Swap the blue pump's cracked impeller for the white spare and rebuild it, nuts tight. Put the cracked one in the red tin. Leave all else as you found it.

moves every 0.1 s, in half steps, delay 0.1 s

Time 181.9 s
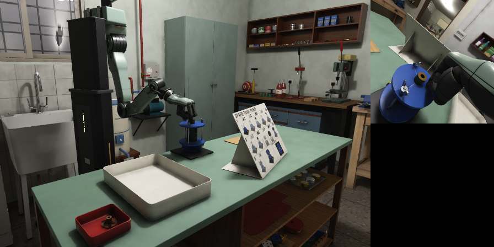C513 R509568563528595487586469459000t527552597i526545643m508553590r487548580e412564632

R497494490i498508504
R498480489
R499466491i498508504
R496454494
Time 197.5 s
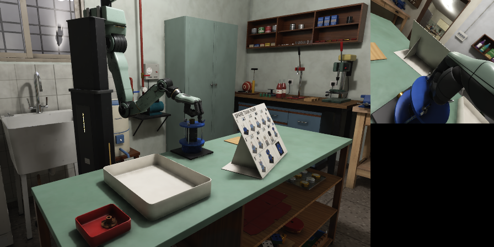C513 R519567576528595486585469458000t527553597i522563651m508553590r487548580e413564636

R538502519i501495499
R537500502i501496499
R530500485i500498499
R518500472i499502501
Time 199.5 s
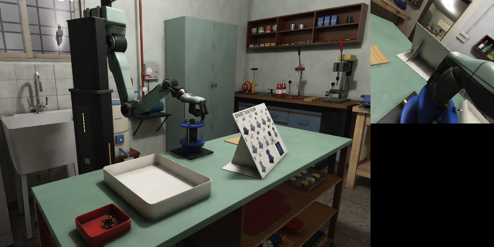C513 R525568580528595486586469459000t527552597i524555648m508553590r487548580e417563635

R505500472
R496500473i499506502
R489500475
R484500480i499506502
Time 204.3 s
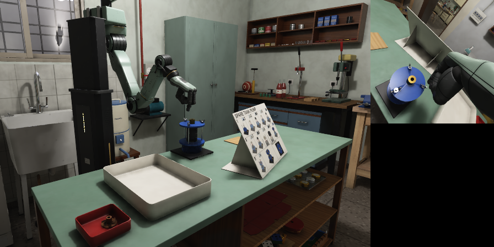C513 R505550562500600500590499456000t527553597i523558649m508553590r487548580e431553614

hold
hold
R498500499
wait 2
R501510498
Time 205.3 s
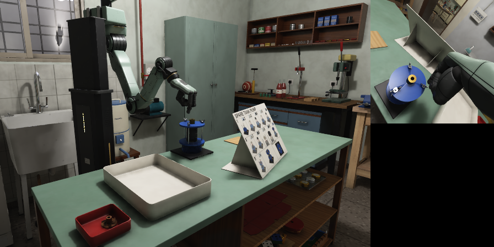C513 R505553562500600500590500456000t527553597i523558649m508553590r487548580e430554614

R500482500
hold
R500496500
hold
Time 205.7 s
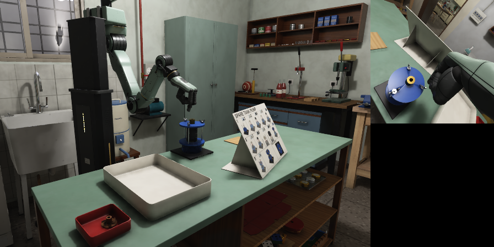C513 R505550561500600499590499456000t527553597i523558649m508553590r487548580e432553613

hold
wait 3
R495508502498500495500
R490518503494500487500
R485526506491500478500
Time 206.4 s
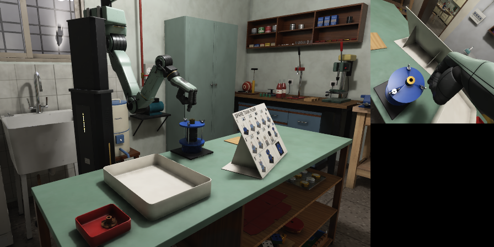C513 R505551561502600499590498456000t527553597i523558649m508553590r487548580e430554614

R483528507488500473500
R483530507486500472500
R485534506486500474500
R490544503491500482500
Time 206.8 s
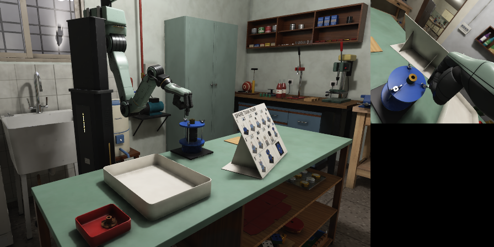C513 R503557562520597490588478457000t527553597i523558649m508553590r487548580e417561625

R496550501
R497542501
R499530502
R507512504
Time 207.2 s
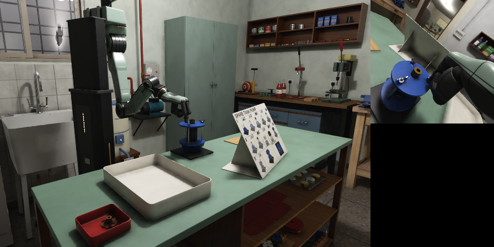C513 R502566563528595487586469458000t527553597i523558649m508553590r487548580e408564634

R514502509
R510500508
hold
R500500500
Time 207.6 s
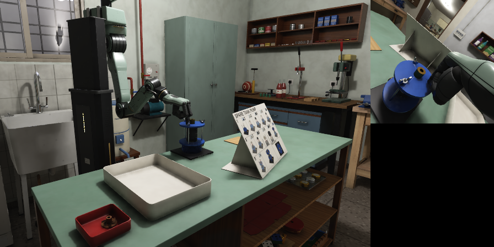C513 R504568564528595487586469458000t527553597i523558649m508553590r487548580e408565634

hold
hold
R504500501
R510500501
R513500500
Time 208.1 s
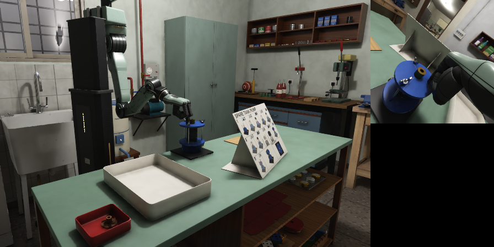C513 R504568564528595487586469458000t527553597i523558649m508553590r487548580e408565634

R513500500
R513498500
R513498498i499505502
R515498494i499507502
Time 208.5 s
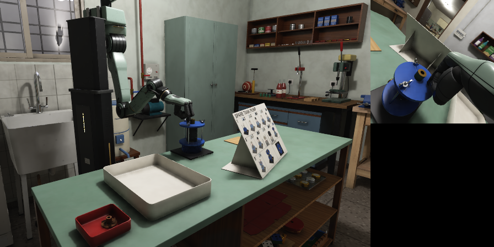C513 R506568564527595487586470458000t527553597i524553647m508553590r487548580e410564634

R513500494i499508503
R500500500500500500500i499507502
R499500504
Ri499507502
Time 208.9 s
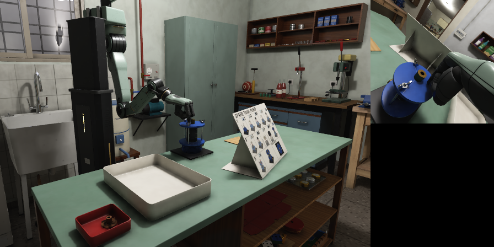C513 R507568564527595487586470458000t527552597i524555648m508553590r487548580e410564633

Ri499507502
Ri499508502
hold
R504496499i498508503
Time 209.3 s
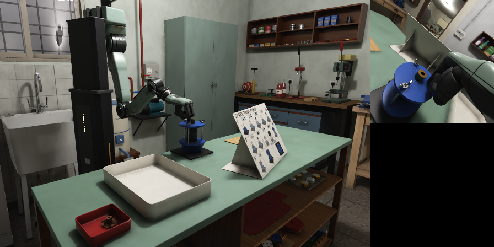C513 R507568564527595487586470458000t527552597i524556648m508553590r487548580e410564633

R506482500504500508500i498509503
R507468498507500515500
R508458494511500523500i499506502
R506452489513500530500i499505502
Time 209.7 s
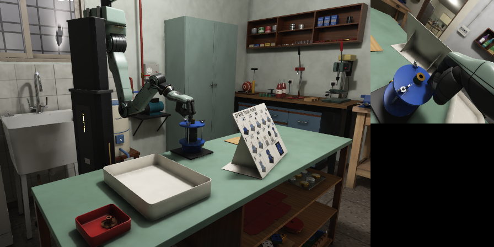C513 R507565565522597490587476457000t527553597i523557649m508553590r487548580e414563629

R499448485514500528500
R495448484511500523500i501496499
R496454488506500515500
R498466495i500498499
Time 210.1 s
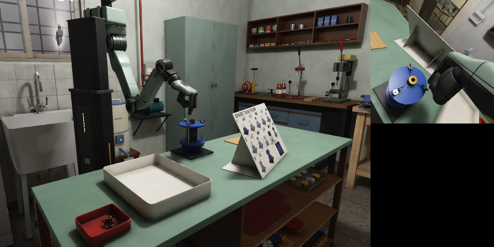C513 R506553562501600499590498456000t527553597i523559650m508553590r487548580e429555616

R500482500
hold
Ri500499500
Ri500499500
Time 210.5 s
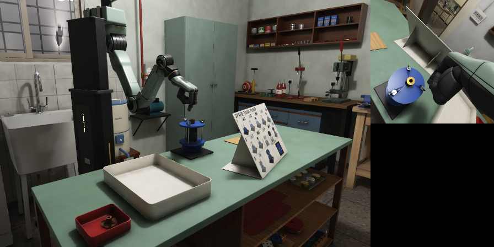C513 R506550561500600499590500456000t527553597i523558649m508553590r487548580e432552613

hold
hold
hold
R494492513501500498500
R488480528499504496500
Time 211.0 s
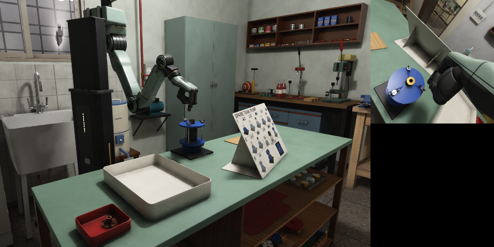C513 R506550561500600499590500456000t527553597i523558649m508553590r487548580e432552613

R481466550494508492500
R473454567493512489500
R472454569493512489500
R477460562495510490500
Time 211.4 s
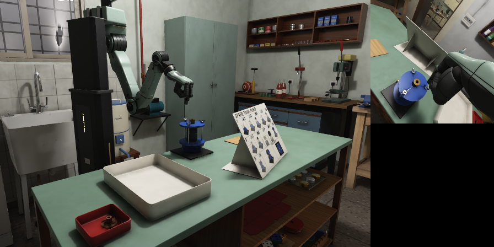C513 R501541573508600495586491450000t527553597i523558649m508553590r487548580e430555619

R483472543498508493500
R490484524499504497500
R496492511
hold
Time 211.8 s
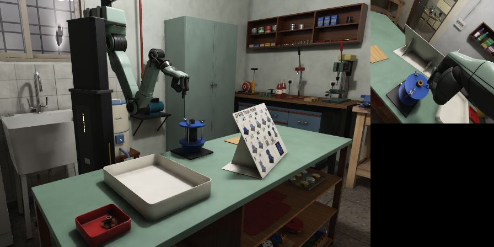C513 R499536581512599492583485446000t527553597i523558649m508553590r487548580e428558624

hold
hold
Rt500500502i500504501
Rt499498520i498520505m499501513r500499506
Rt496479545i498540505m498511537r499503531
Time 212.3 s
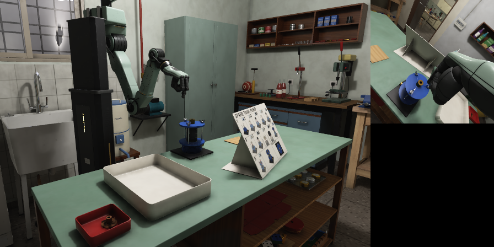C513 R498536582512599492583486446000t527553597i523558649m508553590r487548580e429557624

Rt493446547i502554500m498545553r498527556
Rt495442527i505546495m498568541r497569555
Rt497458505i505528495m499557518r499566530
Rt499482498m500526502r500545505
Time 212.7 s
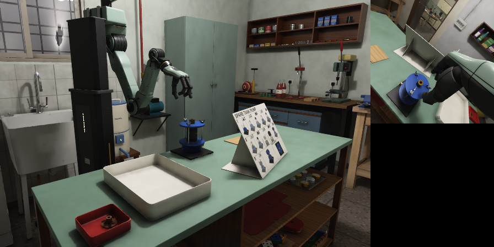C513 R498536582512599492583486446058t521516648i523605654m505582641r485563630e429557624

Rm500509500r500519498
Rt500498499
hold
Rt500499500
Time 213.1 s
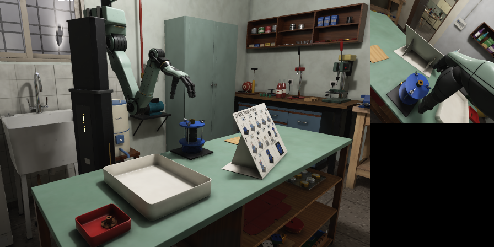C513 R498536582512599492583486446115t520488648i527625649m505625650r484626646e429557624

hold
hold
hold
hold
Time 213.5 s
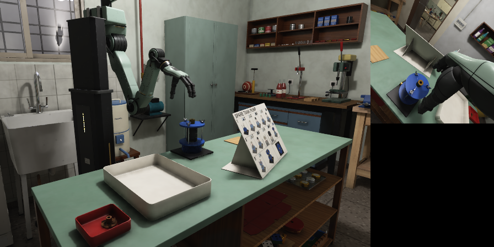C513 R498536582512599492583486446115t520487647i527625649m505625650r484626646e429557624

hold
hold
hold
hold
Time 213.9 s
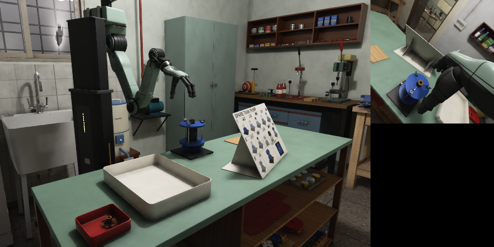C513 R498536582512599492583486446115t520487647i527625649m505625650r484626646e429557624

done
